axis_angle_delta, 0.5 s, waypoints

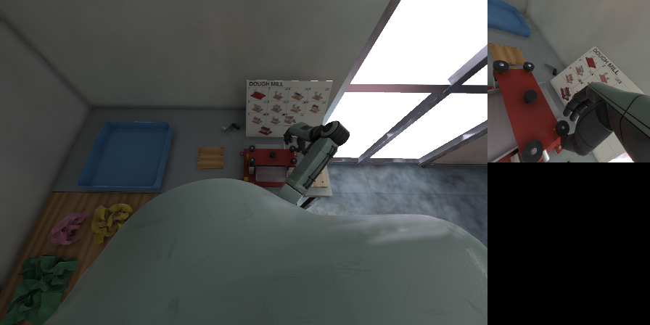R 452 -400 951, 0 0 -100, 99 16 0, 36, tips 12 29 148, 30 84 150, 8 84 150, -13 48 80. Base. Camera 88 -23 1699, 43 -15 -89, -34 -94 0

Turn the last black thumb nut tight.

position: 3.6 1.3 -0.2; rotation: 0.97 0.15 0.17 0.3; gripper: 3.6; thumb: 0.9 0.1 0.0; index: 0.1 0.0 0.0; ring: 0.0 0.0 0.0
base: 0.0 0.0 0.1
